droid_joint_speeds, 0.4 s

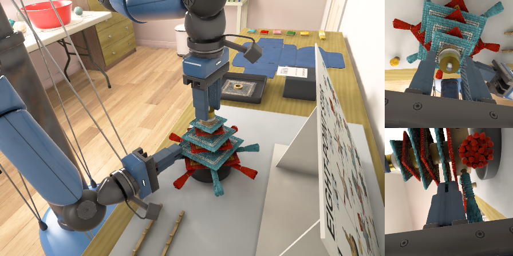R joints 16 9 37 99 -81 135, 467 -99 79, 47 88 0, 0 0 -100, 3. L joints -31 30 71 0 -100 -165, 535 -56 180, 0 0 -100, -28 -96 0, 38. Torso joints 816. Base. Camera 664 -502 473, -28 75 -59, 95 31 -6

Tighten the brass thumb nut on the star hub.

[0.00, 0.00, 0.00, 0.00, 0.00, 0.00, 1.00, 0.00, 0.00, -0.01, 0.00, 0.00, 2.10, 0.60, 0.000, 0.000, 0.000, 0.000]
